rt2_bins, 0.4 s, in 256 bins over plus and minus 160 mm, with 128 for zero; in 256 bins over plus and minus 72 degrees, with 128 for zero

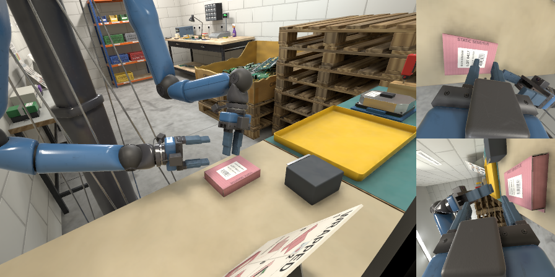R 359 -34 138, 86 49 -13, -9 -10 -99, 70. L 434 4 119, -8 -42 -91, -60 -70 38, 29. Base. Camera 558 -558 504, -29 82 -50, 95 28 -9

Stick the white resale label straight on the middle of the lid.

0 128 128 128 128 128 128 65 132 134 138 128 128 128 65 128 128 128
